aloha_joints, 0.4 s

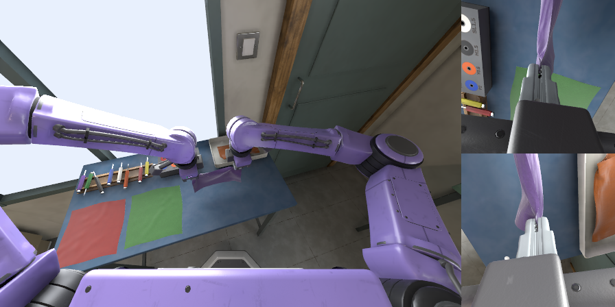R joints 91 29 90 109 -64 -104 9, 452 -27 157, 14 4 -99, 96 26 15, 2. L joints 145 27 37 127 -51 -58 12, 409 138 156, 14 5 -99, -96 -25 -15, 2. Torso joints 743. Base. Head 0 52. Camera 124 0 652, 62 0 -79, 0 -100 0
[2.524, 0.466, 0.641, 2.223, -0.896, -1.018, 0.211, 0.02, 1.590, 0.502, 1.565, 1.906, -1.116, -1.823, 0.150, 0.02, 0.743, 0.000, 0.000, 0.000, 0.000, 0.908]

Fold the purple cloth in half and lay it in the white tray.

[2.408, 0.309, 0.717, 1.937, -0.878, -1.047, 0.184, 0.00, 1.554, 0.572, 1.630, 1.752, -1.226, -1.768, -0.099, 0.01, 0.741, 0.000, 0.000, 0.000, -0.003, 0.910]
